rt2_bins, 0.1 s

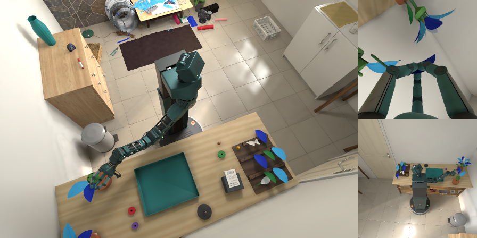R 317 -716 301, 52 -86 -1, 30 18 94, 1, tips 0 -7 151, 7 4 152, -11 6 152. Base. Camera 614 -299 1478, -37 17 -92, 43 90 -1

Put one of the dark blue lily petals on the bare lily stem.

0 125 127 124 126 130 129 255 128 128 128 128 128 128 128 128 128 128 128 128
